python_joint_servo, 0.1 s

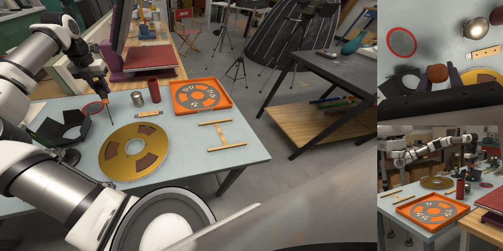R joints -54 112 85 72 71 98 -9, 815 151 139, 5 -1 -100, -20 -98 0, 32. Torso joints 526. Base. Camera 242 -28 454, 61 -23 -76, -36 -93 0
arm.servo_j([-0.939, 1.952, 1.491, 1.255, 1.232, 1.710, -0.160])
arm.gripper.move(0.032)
torso.move(0.526)
base.move(0.000, 0.000, 0.000)

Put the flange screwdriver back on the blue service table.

arm.servo_j([-0.864, 1.901, 1.535, 1.176, 1.285, 1.646, -0.137])
arm.gripper.move(0.027)
